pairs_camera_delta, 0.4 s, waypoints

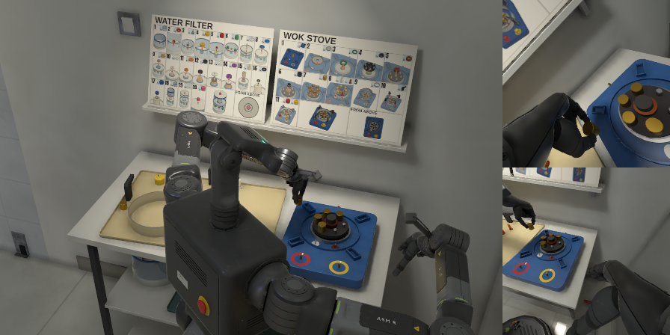R 406 253 1614, -50 67 56, 36 -42 83, 96, tips 15 -12 123, 21 106 124, 4 106 125, -13 107 122, -28 104 102. L 155 97 1935, -1 82 57, -46 50 -73, 11, tips 15 -29 124, 16 -64 125, 7 -45 63, -10 -43 56, -22 -42 51. Base. Camera 1309, 0 -83 -56

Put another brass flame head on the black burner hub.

R: position x=+0 y=+1 z=+0 | L: position x=+127 y=+31 z=-49 rotation rx=+0.4 ry=+15.1 rz=+9.8 grip=-11 thumb thumb_x=+1 thumb_y=-13 thumb_z=-4 index index_x=+2 index_y=+13 index_z=-4 middle middle_x=+0 middle_y=+0 middle_z=+0 ring ring_x=+0 ring_y=+0 ring_z=+0 little little_x=+1 little_y=+1 little_z=+1 | base forward=+0 left=+0 turn_left=+0.0
